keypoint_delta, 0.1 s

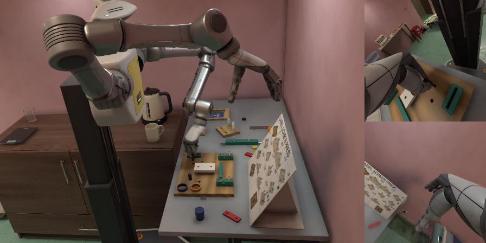R 161 367 841, 0 100 0, 100 0 -3, 104, tips 9 -10 133, 25 112 135, 7 113 135, -11 113 131. L -42 845 1310, 0 100 1, 62 -1 79, 3, tips 16 -37 134, 17 -63 136, 7 -49 68, -11 -47 60. Base. Camera 922, -5 45 89, 99 11 0

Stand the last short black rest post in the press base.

R499499502 L500502501496501496502500504t501486495i502513495m500501500r500501500 B500500500
